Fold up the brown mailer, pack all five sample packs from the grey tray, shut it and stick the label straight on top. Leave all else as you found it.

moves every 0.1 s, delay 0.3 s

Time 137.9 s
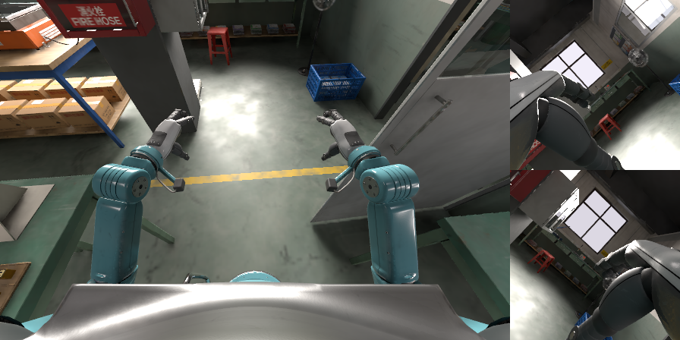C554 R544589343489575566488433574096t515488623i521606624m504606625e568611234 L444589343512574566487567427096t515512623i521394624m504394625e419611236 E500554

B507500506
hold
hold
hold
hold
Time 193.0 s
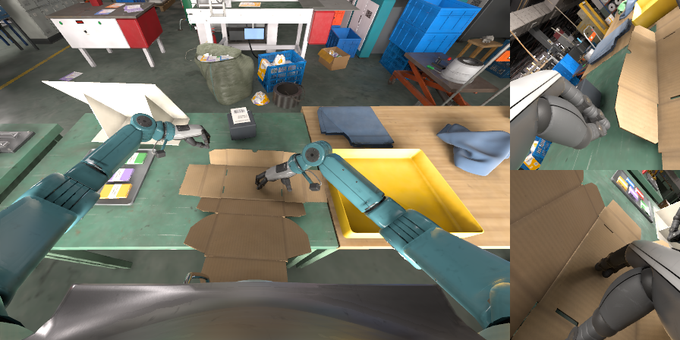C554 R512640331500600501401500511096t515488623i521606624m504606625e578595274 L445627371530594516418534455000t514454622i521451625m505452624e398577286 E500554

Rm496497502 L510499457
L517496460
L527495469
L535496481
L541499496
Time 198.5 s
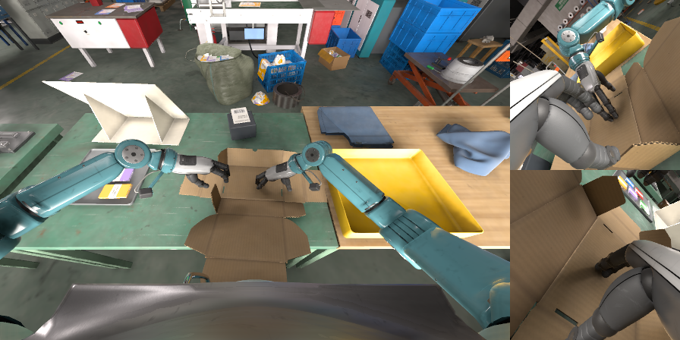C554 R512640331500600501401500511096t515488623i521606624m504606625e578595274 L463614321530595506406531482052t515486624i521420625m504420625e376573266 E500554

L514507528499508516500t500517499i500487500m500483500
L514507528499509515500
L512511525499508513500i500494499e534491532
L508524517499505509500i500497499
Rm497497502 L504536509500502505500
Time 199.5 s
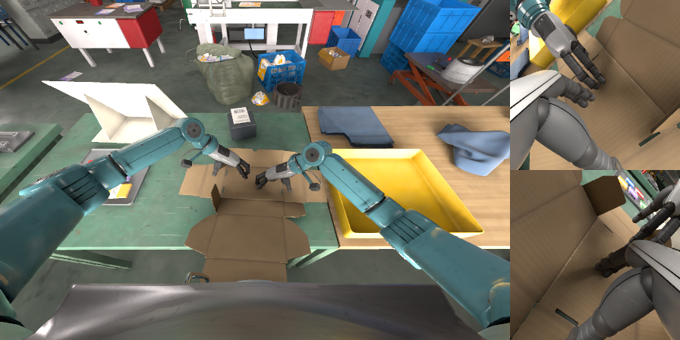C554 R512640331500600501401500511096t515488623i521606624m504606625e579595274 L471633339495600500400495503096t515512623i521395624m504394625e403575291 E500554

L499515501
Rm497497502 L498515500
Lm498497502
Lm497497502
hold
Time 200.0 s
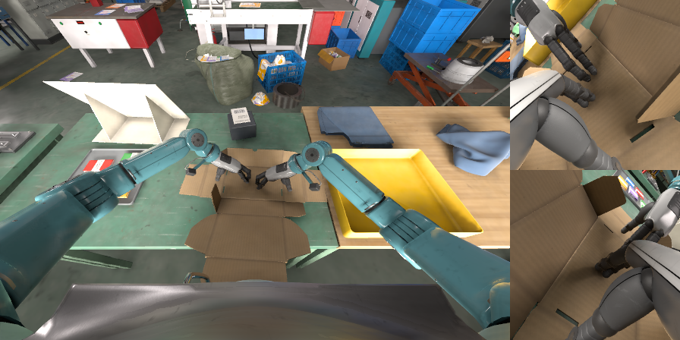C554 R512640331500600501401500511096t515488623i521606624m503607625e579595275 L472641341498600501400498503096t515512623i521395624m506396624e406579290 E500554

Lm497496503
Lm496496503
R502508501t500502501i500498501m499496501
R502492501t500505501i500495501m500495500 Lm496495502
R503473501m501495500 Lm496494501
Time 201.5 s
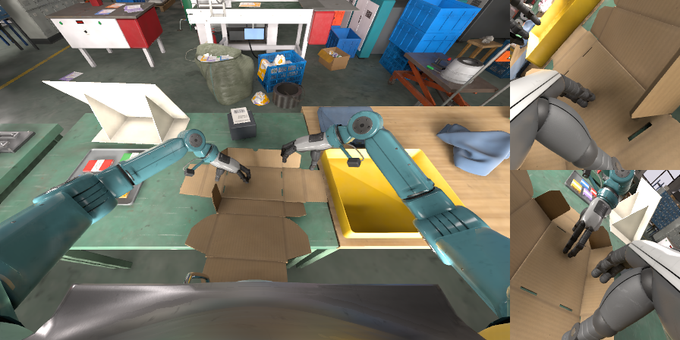C554 R532613342487599505406486531080t515497625i521590625m504593625e592587274 L472640340501600501400501503096t515512623i521395624m504393625e406579289 E500554

R519514543505514508500t500505500i500495500m500495500 Lm495496501
R518513541505513507500i500495500m500495500
R511509527503509505500t500504500i500495500m500495500
Rt499504500i500495500m500495500
R501502503t500504500i500495500m500495500
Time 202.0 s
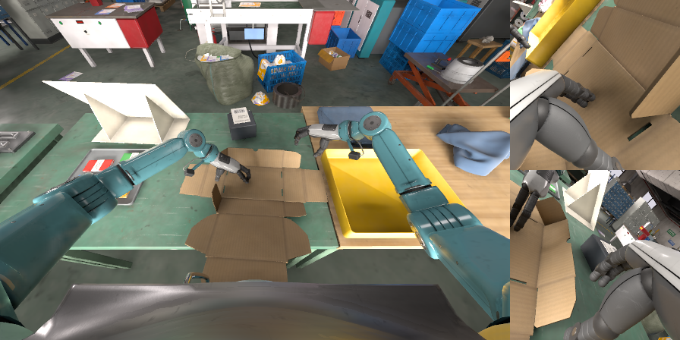C554 R543618363474595517420469551067t516502625i521583625m504585625e589588276 L472640340501600501400501503096t515512623i521395624m504393625e406579289 E500554

Rt500504500i500495500m500495500
Rt500504500i500495500m500495500
Rt500505500i500495500m500495500 Lm496496501
Rt500505500i500495500m500495500
Rt500505500i500495500m500495500 Lm496497501
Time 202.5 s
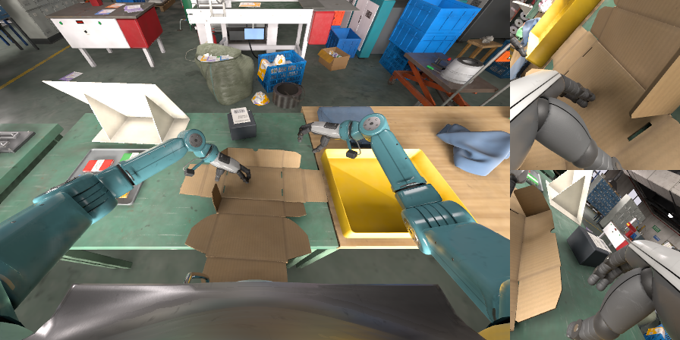C554 R545619368472594520424466555054t515508625i521575625m504578625e587588278 L472640340501600501400501503096t515512623i521395624m504393625e406579289 E500554

Rt500505500i500495500m500495500
Rt500505500i500495500m500495500
Rt500505500i500495500m500495500
Rt500506500i500495500m500495500
Rt500506500i500495500m500495500
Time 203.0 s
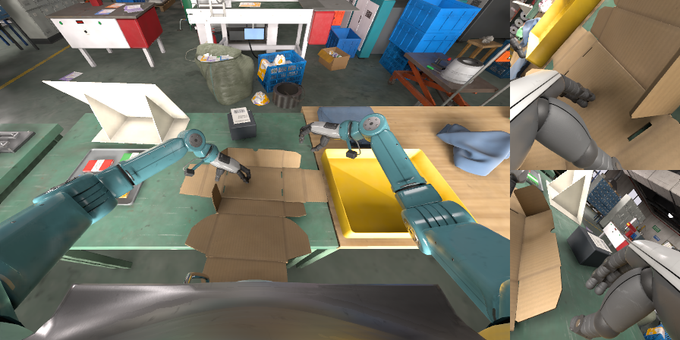C554 R545619368472594520424466555039t515515625i521567625m504570625e587588278 L472640340501600501400501503096t515512623i521395624m504393625e406579289 E500554

Rt500506500i500495500m500495500 Lm496497500
Rt500506500i500495500m500495500
Rt500506500i500495500m500495500
Rt500506500i500495500m500495500
Rt500506500i500494500m500495500
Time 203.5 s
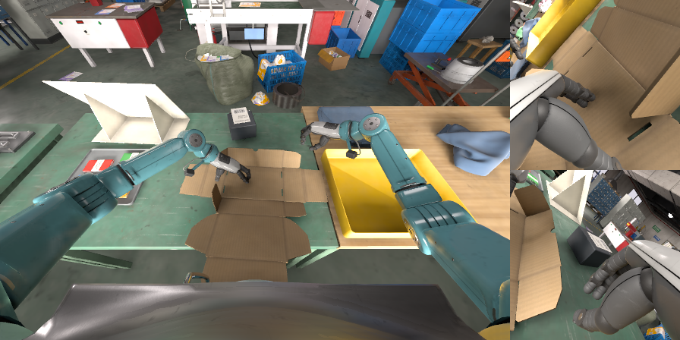C554 R545619367472594520424466555023t515523625i521560625m504562625e587588278 L472640340501600501400501503096t515512623i521395624m504393625e406579289 E500554

Rt500506500i500494500m500494500 Lm497498502
Rt499506500m500494500
Rt499506500
Rt500506500
Rt500506500
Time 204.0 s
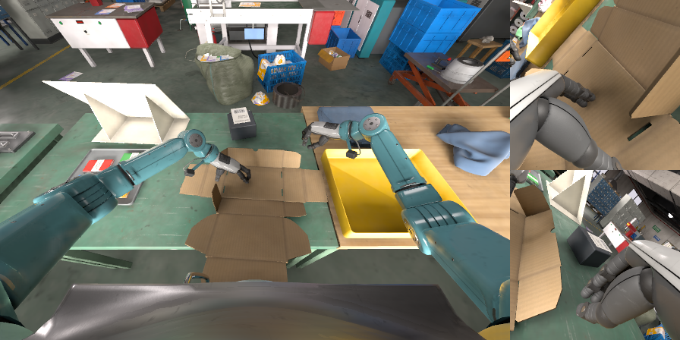C554 R545619367472594520424466555006t516532625i521552626m504554626e587588277 L472641340501600501400501503096t515512623i521395624m504393625e406580289 E500554

Rt500506500m500499500
Rt500506498i500497499m500498499
Rt501514495i499491497m500495498
Rt503521491i499486494m500493496 Lm497498502
Rt505534481i498477487m501489493
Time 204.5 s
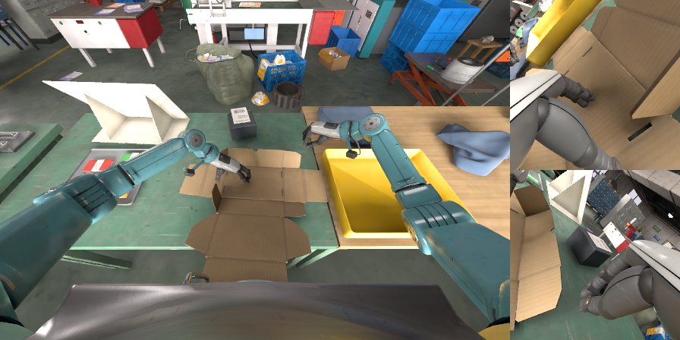C554 R545619367472594520424466555000t515539625i521551626m504551626e587588277 L472640340501600501400501503096t515512623i521395624m504393625e406579289 E500554

Rt505532483i497478488m501491494
R500502503t506534480i496477486m502490494
Rt507532480i497477486
hold
Rt508531481 L499513499m496498501
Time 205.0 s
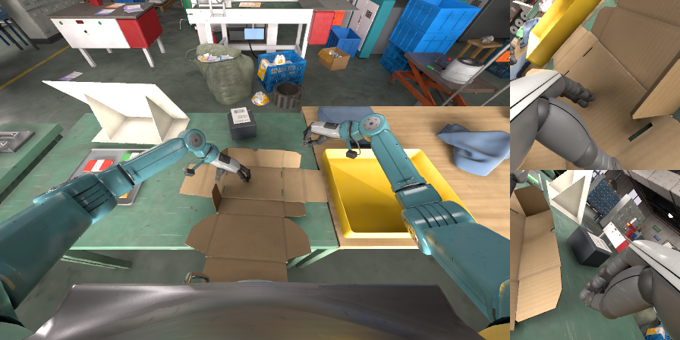C554 R545619368472594520424466555000t513547622i521548625m503548624e587588278 L472640340501600501400501503096t515512623i521395624m504394626e406579289 E500554

hold
Rt506523488i498483491m502493496
Rt506522488i498484491
hold
R498510502
R495522503t508531481i497476486m503489494
R493530503
R492532502
R491524491t506523487i498482490m503492495
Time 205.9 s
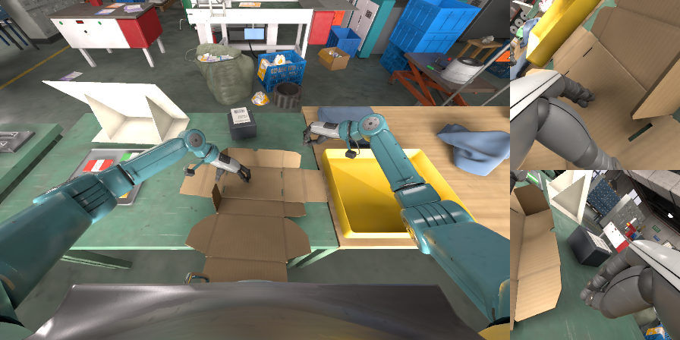C554 R544620368472594520424466555000t513548622i521549625m502548624e586588278 L472640340501600501400501503096t515512623i521395624m504394626e406579289 E500554

R490510472t506522488i498483491m503492496 Lm496498500
R488498461t507526484i497480489m501490494
R484492459t507530481i497477487m499488493
R476490468i497476486 Lm497498501
R467491478t506530481e494510487
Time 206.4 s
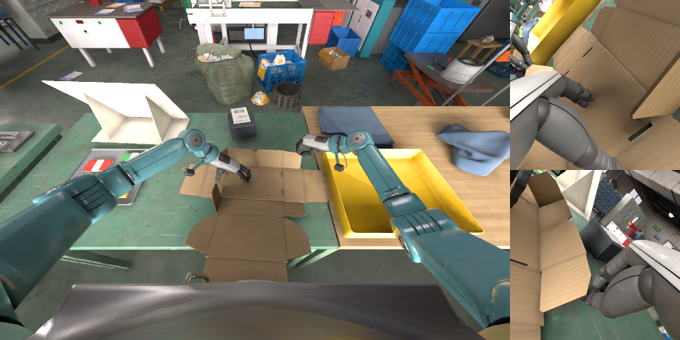C554 R540632363472594520424466555000t514548622i521548624m506549625e584593273 L472640340501600501400501503096t515512623i521395624m504393625e406579288 E500554

R460496492 Lm497498502
R458501506m503489494
R462508518
R467515526
R487504518
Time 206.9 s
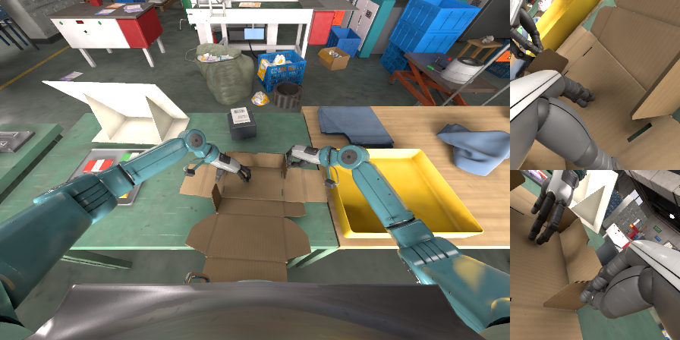C554 R525628348472594520424466555000t512549621i521545623m502548624e584599262 L472641340500600501400500503096t515512623i521395624m504393624e406579289 E500554

R513483498
R536475489 Lm497498502
R546482491500499500500
R547486488501496501500
R543485478501494503500
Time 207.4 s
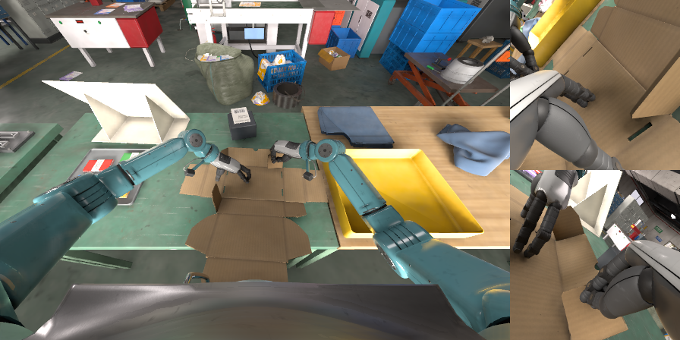C554 R515628354472594520424466555000t513549621i521545623m504549624e577599269 L472640340501600501400501503096t515512623i521395624m504393625e406579288 E500554

R530489479501495503500
R514496490500497501500
R503500499
hold
Rt507529482
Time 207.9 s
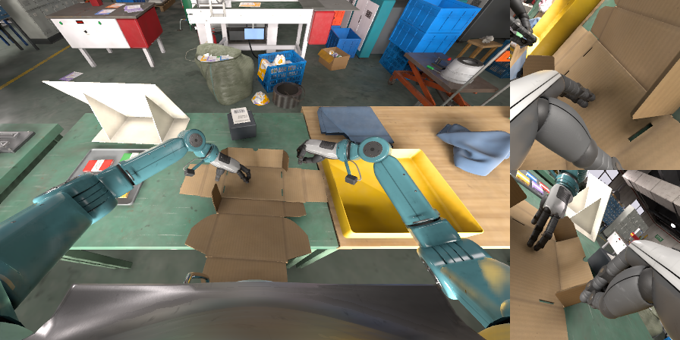C554 R536618345468593520421463549000t513549621i521545623m504549624e594595260 L472640340501600501400501503096t515512623i521395624m504394626e405579289 E500554

R500502491500499501500t506522487i498486491m501493495
R500503474501497501500t503498499i500506500m500510501
R500503463501495502500t502473503i502528503m500523501
R500503460500495502500t503467505i500532503m500529502 Lm496498501
R499503460500495502500t502466504i500522501m501521500e510501467
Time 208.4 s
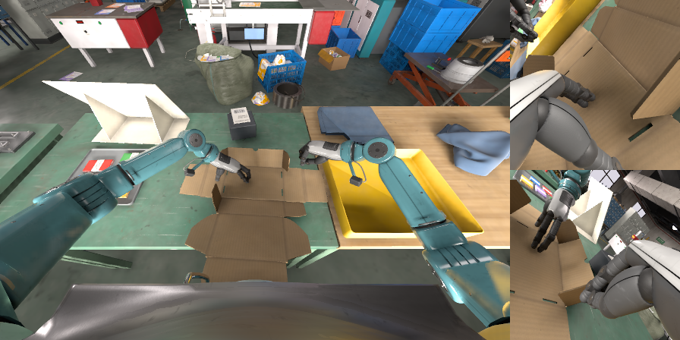C554 R537618342468593519421462548000t513549621i521545623m504549624e595595258 L472640340501600501400501503096t515512623i521395624m504394626e406579289 E500554

R499503461500495502500t501483501i499512499m501511500
R499505463500495502500
R499508466500495501500m500502500
R498517475500496501500i500502500 Lm497498500
R497529487
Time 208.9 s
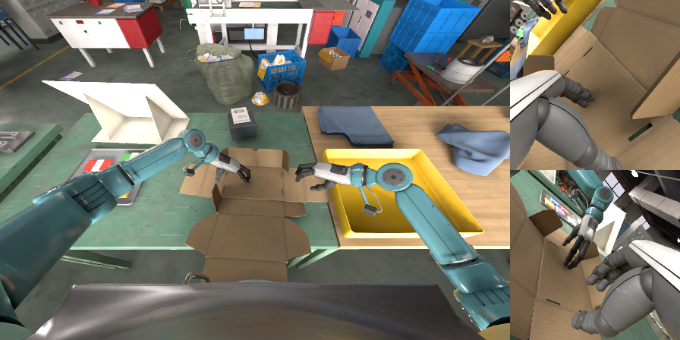C554 R536619320463591518418459540046t515516625i522576625m504578625e602595240 L472640340501600501400501503096t515512623i521395624m504393625e406579289 E500554

R497536494
R497537497
R490527500
R478511504 Lm497499502
R476490513
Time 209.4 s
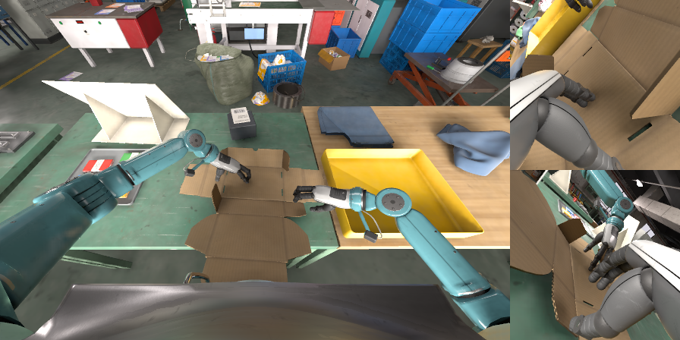C554 R535630308461590517417457536052t515513625i521580625m504580625e601596229 L472640340501600501400500503096t515512623i521395624m504393624e406579289 E500554

R483473524
R482468529
R474472528 Lm497498502
R464484518t500503499e476510525
R456497506e470513513
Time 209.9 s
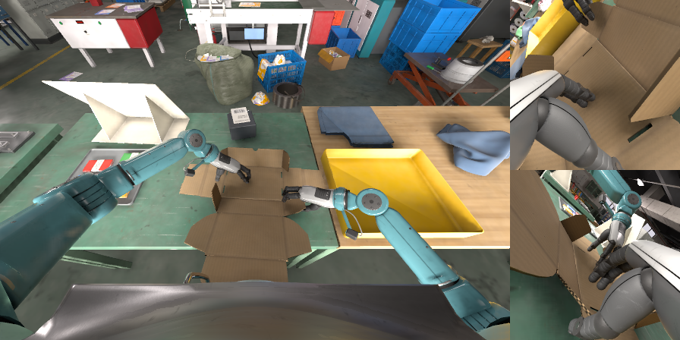C554 R526631313461591517417458536054t515511625i521580625m504580625e596600235 L472640340500600501400500503096t515512623i521395624m504394625e406579289 E500554

R457512495
R463524489t500503500
R484513491
R512485499
R534473501
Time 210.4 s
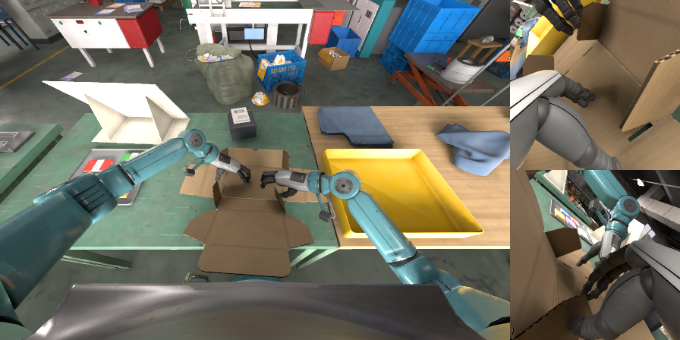C554 R507626319461591516417458536052t515513624i521580625m504580625e583605246 L472640340501600501400501503096t515512623i521395624m504393625e406579289 E500554

R543478496499499499500t500499500
R535480499498496495500t500498500
R518475510496491491500
R506478514496491491500
hold
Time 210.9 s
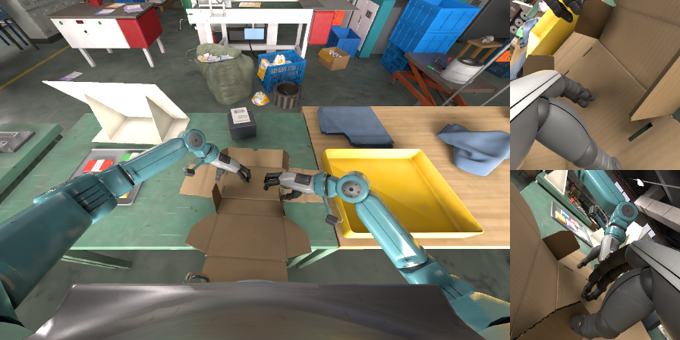C554 R514621316462591516416458536050t515515624i521580625m504580625e590602243 L472640340501600501400501503096t515512623i521395624m504393625e406579289 E500554

hold
hold
hold
R499501500501500499500 L499510499t500497501i500501500m498499501
R496505491506499495500t500494500i500506500m500506500e499504492 L499493499t500491501i500505501m499505500
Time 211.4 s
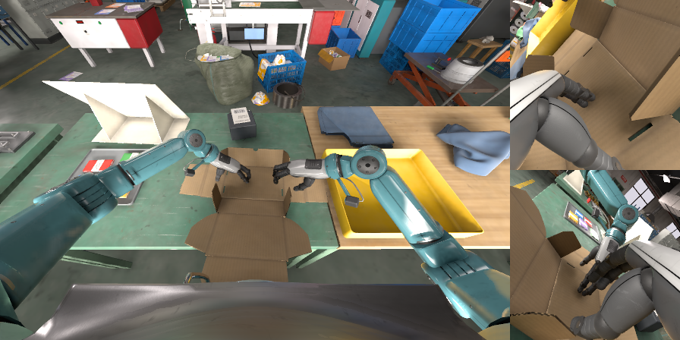C554 R519613318470595509409469528051t515514624i521580625m504580625e594597255 L472640340501600501400501503096t515512623i521395624m504393625e406579289 E500554

R492509481511497491500t500488500i500512500m500512500 L499473500i500505501m500505500
R489510474513497489500t500484500i500516500m500516500 L500456504500498502500
R489510472514497489500t501482500i500514501m500517500 L499453506500496498500t500495500i500498499m501504500e489480507
R489510473514497489500t501485499i500514499m500515500 L499456513500493494500t500494500m500505500
R489511475514496489500 L498458519500490491500t500494500i500496498m500505500
